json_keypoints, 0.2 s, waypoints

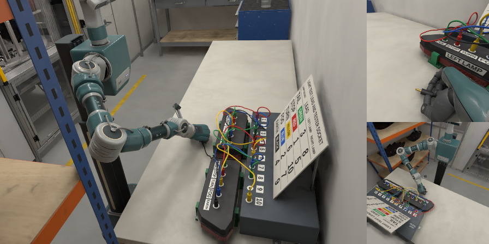R 441 -4 -4, -24 48 -85, 90 45 0, 0, tips 18 35 105, 19 57 106, 6 43 72, -10 40 64, -21 40 57. Base. Camera 731 -1021 788, -28 79 -55, 96 27 -10
{"arm": {"points": [469.6, -61.1, 97.3, 432.2, -8.5, -4.3, 450.1, 0.5, -4.3], "thumb": [17.8, 35.4, 105.0], "index": [19.0, 56.7, 106.5], "middle": [6.2, 43.3, 71.7], "ring": [-10.1, 40.1, 63.8], "little": [-21.2, 39.6, 57.1]}, "base": [0.0, 0.0, 0.000]}

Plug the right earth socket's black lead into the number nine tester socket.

{"arm": {"points": [469.2, -61.9, 95.2, 431.3, -9.2, -6.3, 449.2, -0.3, -6.4], "thumb": [20.0, 51.3, 96.4], "index": [21.6, 41.0, 97.6], "middle": [6.2, 43.3, 68.3], "ring": [-10.1, 40.1, 61.6], "little": [-20.5, 40.1, 54.7]}}
